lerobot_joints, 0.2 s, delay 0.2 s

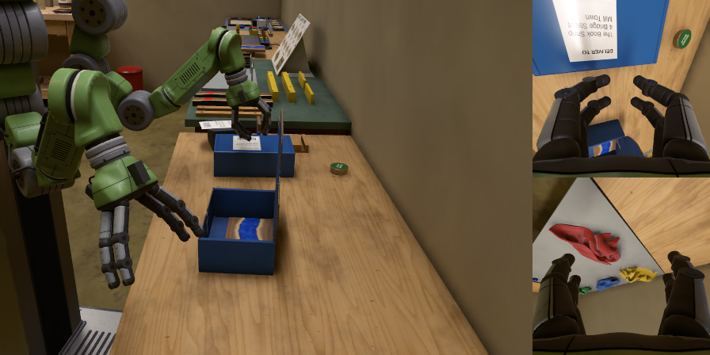R joints 41 -22 69 90 140 133 30, 441 -465 194, 48 -22 -85, 42 91 0, 126, tips 18 -74 147, 18 74 147, -18 74 147, -18 -74 147. L joints 4 -19 60 94 116 152 -59, 492 230 151, 35 4 -94, 92 15 35, 32, tips 18 24 146, 18 -23 146, -18 -24 146, -18 23 146. Torso joints 672. Base. Camera 661 -1048 603, -10 90 -42, 99 12 4
{"right_j1.pos": 41.4, "right_j2.pos": -22.5, "right_j3.pos": 68.8, "right_j4.pos": 89.9, "right_j5.pos": 140.1, "right_j6.pos": 132.9, "right_j7.pos": 29.6, "right_grip.pos": 100, "right_thumb_x.pos": 18.4, "right_thumb_y.pos": -73.8, "right_thumb_z.pos": 146.7, "right_index_x.pos": 18.4, "right_index_y.pos": 73.9, "right_index_z.pos": 146.8, "right_middle_x.pos": -18.4, "right_middle_y.pos": 74.2, "right_middle_z.pos": 146.8, "right_ring_x.pos": -18.4, "right_ring_y.pos": -74.2, "right_ring_z.pos": 146.9, "left_j1.pos": 4.2, "left_j2.pos": -19.4, "left_j3.pos": 60.3, "left_j4.pos": 94.1, "left_j5.pos": 116.2, "left_j6.pos": 151.5, "left_j7.pos": -58.8, "left_grip.pos": 25, "left_thumb_x.pos": 18.3, "left_thumb_y.pos": 24.0, "left_thumb_z.pos": 146.2, "left_index_x.pos": 18.4, "left_index_y.pos": -23.5, "left_index_z.pos": 146.4, "left_middle_x.pos": -18.4, "left_middle_y.pos": -23.5, "left_middle_z.pos": 146.4, "left_ring_x.pos": -18.4, "left_ring_y.pos": 23.2, "left_ring_z.pos": 146.3, "t1.pos": 671.9, "forward.pos": 0.0, "left.pos": 0.0, "turn_left.pos": 0.0}

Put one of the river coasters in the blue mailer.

{"right_j1.pos": 41.4, "right_j2.pos": -22.5, "right_j3.pos": 68.8, "right_j4.pos": 89.9, "right_j5.pos": 140.0, "right_j6.pos": 132.9, "right_j7.pos": 29.6, "right_grip.pos": 100, "right_thumb_x.pos": 18.5, "right_thumb_y.pos": -73.7, "right_thumb_z.pos": 146.8, "right_index_x.pos": 18.4, "right_index_y.pos": 73.4, "right_index_z.pos": 146.7, "right_middle_x.pos": -18.4, "right_middle_y.pos": 73.4, "right_middle_z.pos": 146.8, "right_ring_x.pos": -18.4, "right_ring_y.pos": -73.5, "right_ring_z.pos": 147.0, "left_j1.pos": 22.1, "left_j2.pos": -14.6, "left_j3.pos": 66.7, "left_j4.pos": 77.2, "left_j5.pos": 118.2, "left_j6.pos": 154.7, "left_j7.pos": -76.3, "left_grip.pos": 26, "left_thumb_x.pos": 18.3, "left_thumb_y.pos": 23.6, "left_thumb_z.pos": 146.1, "left_index_x.pos": 18.4, "left_index_y.pos": -24.0, "left_index_z.pos": 146.5, "left_middle_x.pos": -18.4, "left_middle_y.pos": -24.0, "left_middle_z.pos": 146.5, "left_ring_x.pos": -18.4, "left_ring_y.pos": 23.7, "left_ring_z.pos": 146.4, "t1.pos": 671.9, "forward.pos": 0.0, "left.pos": -0.1, "turn_left.pos": 0.0}
